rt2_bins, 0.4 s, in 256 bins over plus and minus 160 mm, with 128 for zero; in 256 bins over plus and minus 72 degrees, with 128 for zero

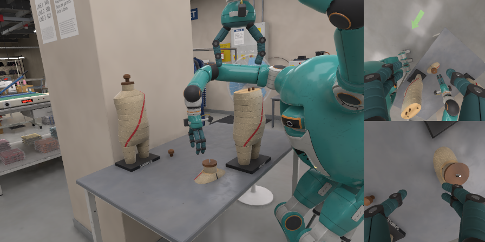R 517 -105 825, -1 1 -100, -21 98 1, 71, tips 0 -45 145, 12 43 147, -12 43 146. L 428 204 1184, 0 0 -100, 97 -25 0, 89, tips 0 54 146, 12 -52 147, -12 -53 147. Base. Camera 658 879 1195, -9 -97 -24, -99 11 -7

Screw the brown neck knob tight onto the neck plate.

0 169 52 123 127 128 167 111 128 128 128 128 128 128 128 128 128 128 128 128 128 128 128 73 128 128 128 128 128 128 128 128 128 128 128 128
